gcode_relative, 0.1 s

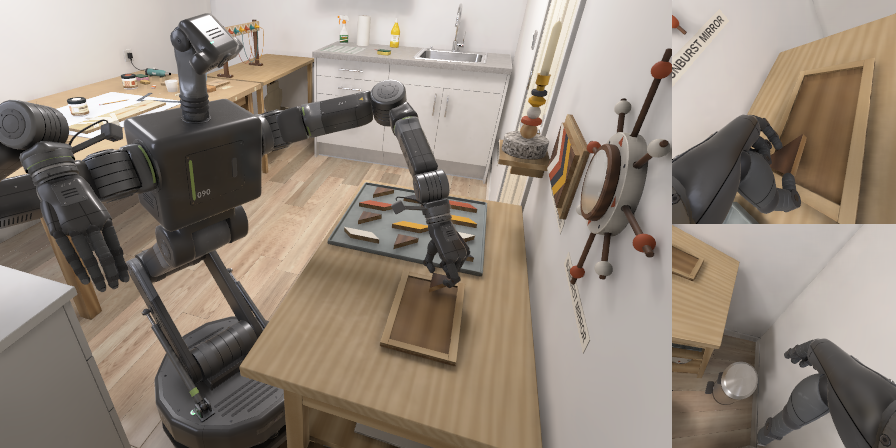R 333 -340 258, 0 0 -100, 100 0 0, 96, tips 15 -12 123, 21 106 124, 4 106 125, -13 107 122, -28 104 102. L 603 263 38, -1 -3 -100, -95 32 0, 23, tips 17 -20 107, 17 -72 108, 6 -45 62, -10 -42 56, -22 -41 51. Base. Camera 964 -464 663, -59 61 -53, 71 71 2

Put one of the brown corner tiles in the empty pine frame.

T1 G91 G1 X-0.3 Y-0.1 Z0.1
T2 G91 G1 X-0.1 Y0.6 Z-3.5 A-0.2 B0.2 C-0.2 S7.8
